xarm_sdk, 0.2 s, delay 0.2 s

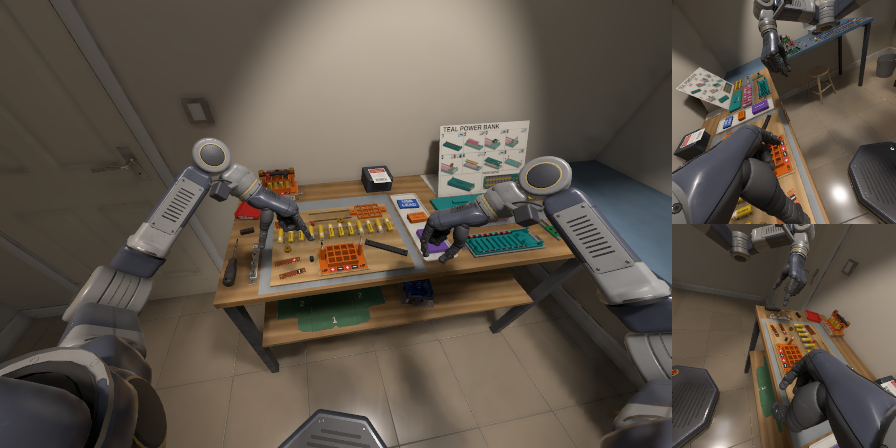R 464 -174 1051, -24 9 -97, 35 94 0, 10, tips 15 29 124, 15 64 126, 6 44 74, -10 40 66, -21 39 60. L 463 177 1051, -25 -9 -97, -34 94 0, 72, tips 15 12 123, 15 -106 124, 6 -44 75, -10 -40 67, -22 -39 60. Base. Camera 114 10 1459, 72 9 -69, 13 -99 0
right.set_servo_cartesian([463.9, -174.3, 1050.7, -179.8, -14.9, 159.7])
right.set_gripper_position(89)
right.move_thumb(14.9, 29.0, 124.4)
right.move_index(15.2, 64.2, 125.5)
right.move_middle(6.1, 43.9, 74.4)
right.move_ring(-9.7, 40.2, 66.1)
right.move_little(-21.3, 39.1, 59.9)
left.set_servo_cartesian([463.3, 176.8, 1050.7, 180.0, -15.2, -160.1])
left.set_gripper_position(637)
left.move_thumb(15.1, 12.3, 123.0)
left.move_index(15.3, -105.6, 123.7)
left.move_middle(6.1, -43.7, 74.6)
left.move_ring(-9.7, -40.1, 66.6)
left.move_little(-21.7, -39.1, 60.0)
base.move(0.0, 0.0, 0.0)

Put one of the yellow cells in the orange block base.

right.set_servo_cartesian([463.8, -174.5, 1050.9, -179.7, -14.9, 159.7])
right.set_gripper_position(91)
right.move_thumb(14.8, 28.3, 124.3)
right.move_index(14.7, 64.5, 125.7)
right.move_middle(6.0, 43.8, 73.6)
right.move_little(-21.1, 39.1, 60.0)
left.set_servo_cartesian([463.1, 177.0, 1050.8, 180.0, -15.2, -160.1])
left.set_gripper_position(636)
left.move_thumb(15.1, 12.0, 123.1)
left.move_index(15.6, -105.7, 124.2)
left.move_middle(5.7, -43.4, 75.2)
left.move_ring(-9.7, -40.7, 66.4)
left.move_little(-21.2, -39.7, 60.8)
base.move(95.9, -32.0, 7.1)
